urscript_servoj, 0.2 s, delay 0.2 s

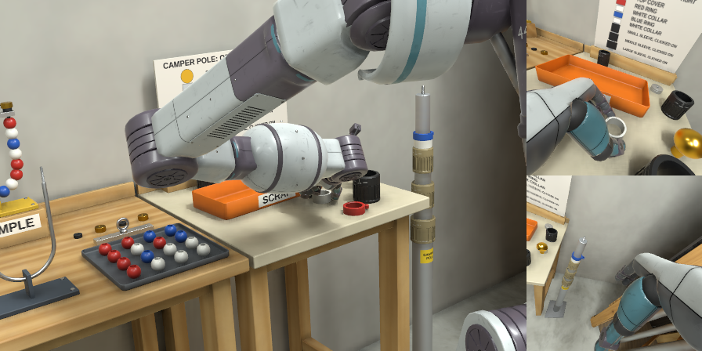R joints 7 106 9 134 70 -56 58, 540 -364 1166, 0 0 -100, 100 0 0, 119, tips 21 -14 152, 30 130 154, 6 130 155. L joints 65 43 -85 109 -3 -78 155, 708 129 840, 59 -38 -71, -53 -85 1, 29, tips 22 -25 153, 22 -91 155, 9 -56 78. Torso joints 526. Camera -815 522 1367, 95 -15 -29, -18 -98 -7
servoj([0.1160, 1.8459, 0.1646, 2.3382, 1.2196, -0.9703, 1.0124]) # right
rq_move(0) # right
set_thumb([0.021, -0.014, 0.152]) # right
set_index([0.030, 0.130, 0.154]) # right
set_middle([0.006, 0.130, 0.155]) # right
servoj([1.1299, 0.7538, -1.4806, 1.9103, -0.0461, -1.3553, 2.7060]) # left
rq_move(194) # left
set_thumb([0.022, -0.025, 0.153]) # left
set_index([0.022, -0.091, 0.155]) # left
set_middle([0.009, -0.056, 0.078]) # left
set_torso([0.526])

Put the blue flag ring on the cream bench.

servoj([0.1177, 1.8448, 0.1636, 2.3392, 1.2192, -0.9714, 1.0125]) # right
servoj([1.1371, 0.7761, -1.4612, 1.9585, -0.0265, -1.3808, 2.6847]) # left
rq_move(167) # left
set_thumb([0.022, -0.016, 0.153]) # left
set_index([0.021, -0.100, 0.155]) # left
set_middle([0.009, -0.054, 0.089]) # left
